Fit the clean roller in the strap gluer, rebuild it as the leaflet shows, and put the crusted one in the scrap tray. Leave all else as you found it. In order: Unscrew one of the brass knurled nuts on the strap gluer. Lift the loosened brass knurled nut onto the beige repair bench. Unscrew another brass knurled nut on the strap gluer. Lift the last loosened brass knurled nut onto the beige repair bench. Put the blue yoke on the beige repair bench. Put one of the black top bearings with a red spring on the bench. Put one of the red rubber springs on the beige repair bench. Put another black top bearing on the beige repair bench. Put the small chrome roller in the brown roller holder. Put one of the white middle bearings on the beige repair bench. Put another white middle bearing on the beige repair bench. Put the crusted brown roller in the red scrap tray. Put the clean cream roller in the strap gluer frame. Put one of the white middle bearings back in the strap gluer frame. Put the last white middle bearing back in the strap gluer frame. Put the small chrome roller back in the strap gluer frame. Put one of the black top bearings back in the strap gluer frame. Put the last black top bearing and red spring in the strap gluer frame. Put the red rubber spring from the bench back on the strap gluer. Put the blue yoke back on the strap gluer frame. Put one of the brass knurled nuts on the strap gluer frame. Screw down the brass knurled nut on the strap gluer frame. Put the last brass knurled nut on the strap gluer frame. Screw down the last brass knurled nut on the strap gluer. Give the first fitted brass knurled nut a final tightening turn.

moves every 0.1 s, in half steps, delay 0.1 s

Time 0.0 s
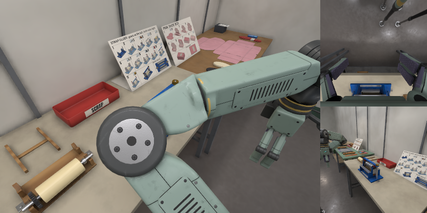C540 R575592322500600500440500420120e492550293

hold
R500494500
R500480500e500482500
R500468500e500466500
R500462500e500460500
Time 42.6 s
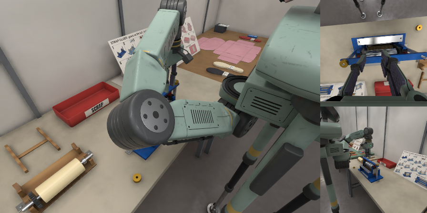C540 R513583397500600499418499443040e487550315

R537506599502584499500e452510628
R530526579502574499500
R520542548502554499500
R509552523503532500500
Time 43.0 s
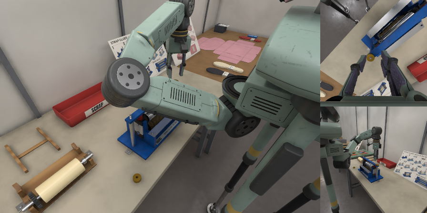C540 R519586413500600499400500491040e479554339

R503550508503514500500
R500540503
R500524500
R500510500500500500480
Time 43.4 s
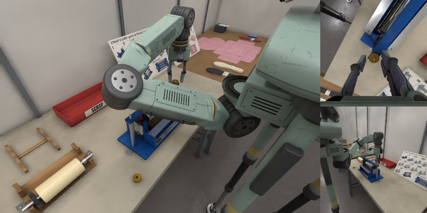C540 R520596415500600500400500501040e477560340

hold
hold
hold
hold
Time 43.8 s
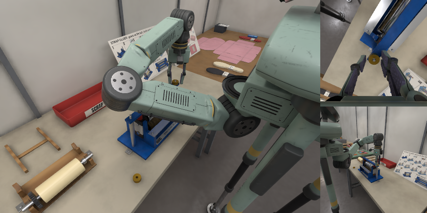C540 R520597415500600500400500501040e477560340

hold
hold
hold
hold
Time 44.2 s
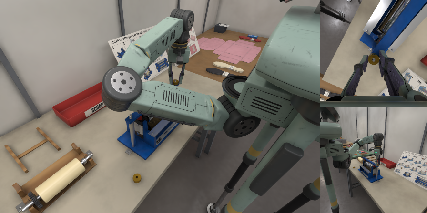C540 R520597415500600500400500501028e477560340

hold
hold
hold
R500500500500452500500e513468481
R500500500500402500500
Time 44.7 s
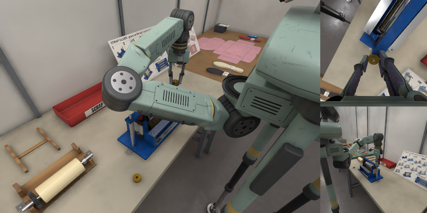C540 R520597415500600500400500496028e478557338

R500500500500384500500e529444472
R500500500500384500500e515472484
R500500500500384500500e504492495
R500500500500386500500e497502500
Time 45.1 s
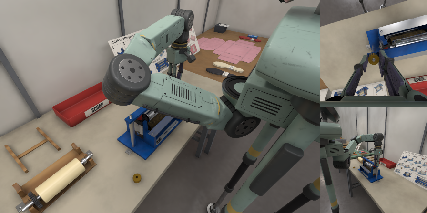C540 R520597415500600500438500421028e482550334

R500500500500384500500e496506501
R499500498500384500500e500502500
R499500498500382500500e502498496
R500500497500382500500e502498499
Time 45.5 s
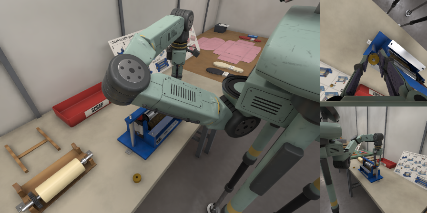C540 R520597415500600500522500402028e481550334

R500500497500386500500e500500500
R500500497500382500500e500502500
R500500497500384500500e498506501
R500500497500382500500e500502500
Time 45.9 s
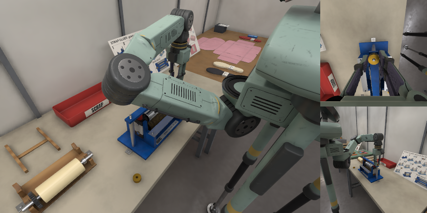C540 R519597415500600500594500465028e481550334

R500500497500384500500e503496498
R500500497500382500500e503496498
R500500497500382500500e500500500
R502500496500384500500e498504501
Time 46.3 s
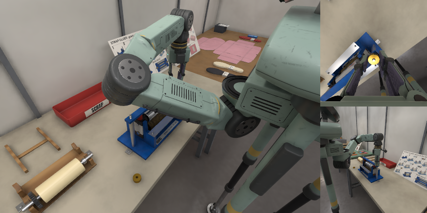C540 R519597415500600501591500540028e482550334

R503500498499384498500e498504504
R503500498499386498500e501498502
R502500499499384498500e503496500
R502500499500382500500e502498499
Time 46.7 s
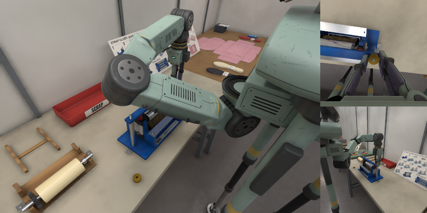C540 R519597415500600500527500596028e482550334

R502500499500384500500e503494498
R502500499500390500500e515474489
R502500499499432498500
R502500499500476500500
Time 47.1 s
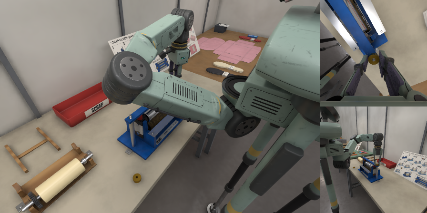C540 R519597415500600500448500586028e484546333

hold
hold
R502500499500506500514
R502500499500518500508
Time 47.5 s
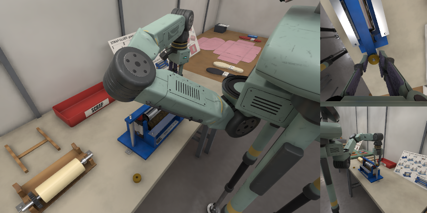C540 R519597415500600500445500583028e484546332

R500500500500556500500
R498500501500596500500
R498500501500614500500e464572536
R500500500500616500500e479546525
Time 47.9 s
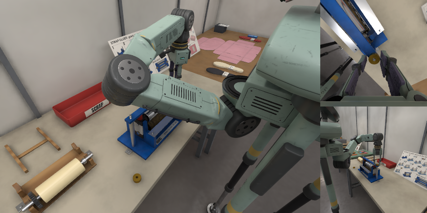C540 R519597415500600500494500600036e478556337

R500500500500614500500e492520513
R500500500498614501500e497504507
R500500500500614500500e503496500
R500500500500616500500e502496499
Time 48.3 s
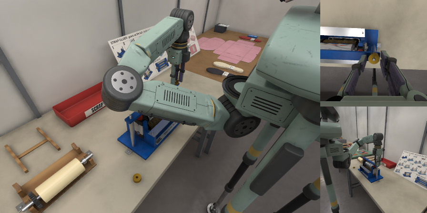C540 R520597415500600500573500568036e477559338

R500500500500614500500e500498500
R500500500500616500500e502496499
R500500500500616500500e498506504
R500500500500618500500e498506504
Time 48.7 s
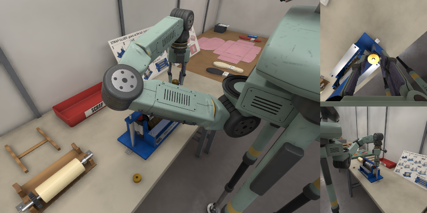C540 R520596415500600500599500488036e477559339

R500500500500616500500e502498499
R500500500500614500500e504492495
R500500500500616500500e500500500
R500500500500618500500e498502501
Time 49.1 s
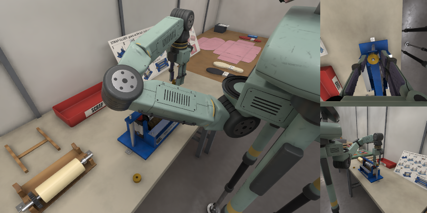C540 R520596415500600500553500415036e477559339

R501500502500614500500e499500498
R500500500500614500500e500500500
R500500500500616500500e500500500
R500500500500616500500e502496499
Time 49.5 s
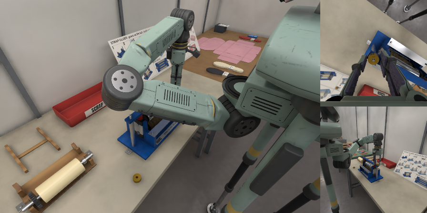C540 R520596415500600500458500409036e477559339

R500500500500618500500e500504503
R500500500500614500500e498506504
R500500500500616500500e500500500
R500500500500608500484e494514509
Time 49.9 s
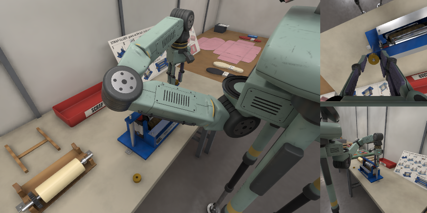C540 R520596415500600501406500465036e477559339

R500500500500572500500
R500500500500524500500
R500500500498460501500
R502500499498406501500e523442471
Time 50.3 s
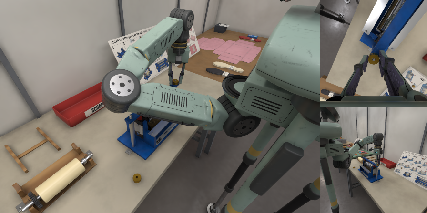C540 R520596415500600500400500494028e476560340

R500500500500384500500
R500500500500382500500e527446473
R500500500500380500500e515472487
R502500499500384500490e503494498
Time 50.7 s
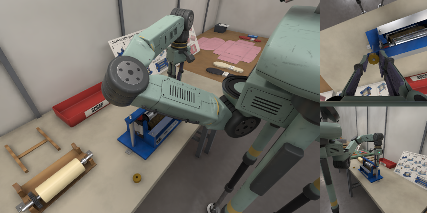C540 R520596415500600500434500425028e482550334

R500500497500384500500e500500500
R500500497500382500500e502498499
R500500497500382500500e503496498
R500500497500382500500e502500499
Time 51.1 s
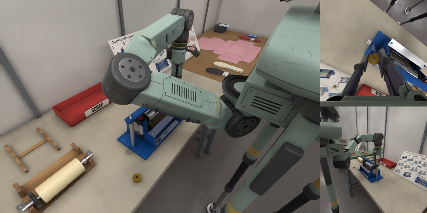C540 R519596415500600500517500401028e482549334

R500500497500382500500e500502500
R500500497500382500500e500500500
R500500497500384500500e500498497
R500500497500382500500e500500497
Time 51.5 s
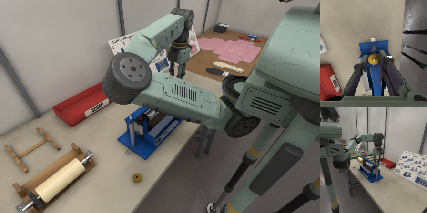C540 R519596415500600500588500452028e482549334

R500500497500384500500e497506500
R502500499500380500500e497506502
R502500499500380500500e497506502
R502500499500380500500e504494495
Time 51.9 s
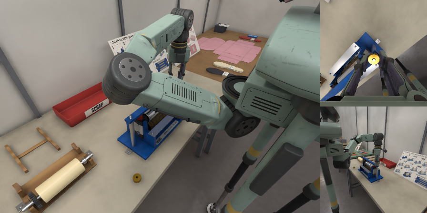C540 R519596415500600500592500539028e482550334

R502500499500384500500e505490494
R502500499500384500500e500496497
R502500499500382500500e498502501
R502500499500382500500e498504501
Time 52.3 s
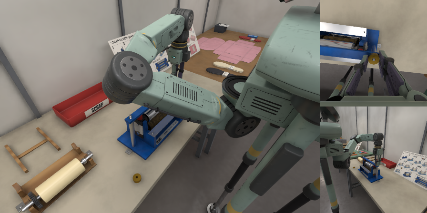C540 R519596415500600500528500596028e482548334

R502500499500382500500e497506502
R502500499500390500500e506490495
R502500499500430500500
R502500499500478500500
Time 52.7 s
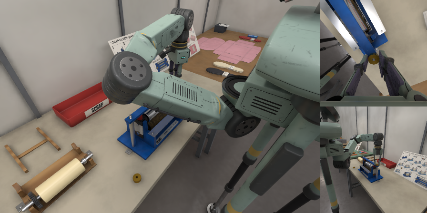C540 R519596415500600500448500585028e483547333

hold
hold
R502500499500506500514
R502500499500518500508
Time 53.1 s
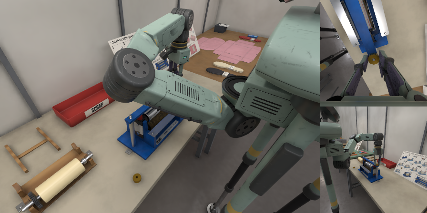C540 R519596415500600500445500583028e484546333

R502500499500556500500
R502500499500596500500e467562529
R502500499500614500500
R498500501500618500500e481540521
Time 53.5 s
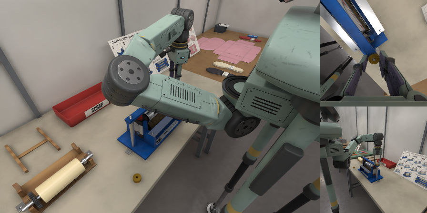C540 R520596415500600500492500600036e478557338

R498500501500618500500e495510506
R500500500500616500500e500498500
R500502500500616500500e502496499
R500500500500616500500e500504503
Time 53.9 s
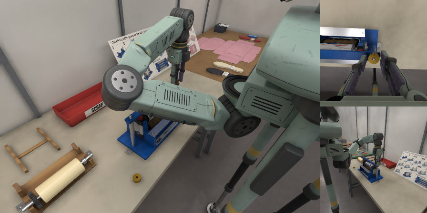C540 R520596415500600500573500568036e477558338

R500500500500614500500e500504503
R500500500500616500500e502496499
R500500500500618500500e502492496
R500500500500616500500e498502501
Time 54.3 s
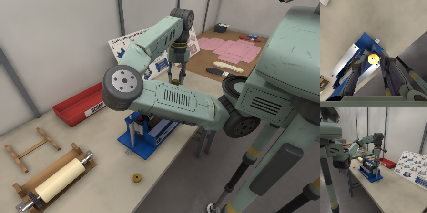C540 R520596415500600500599500488036e477558339

R500500500500618500500e498506504
R500500500500616500500e500500500
R500500500500616500500e503494498
R500500500500616500500e502498499
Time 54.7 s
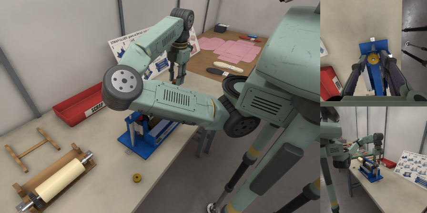C540 R520596415500600500553500415036e477558339

R500500500500616500500e500500500
R501500502500614500500e498504504
R500500500500616500500e498506504
R500500500499616498500e500498497
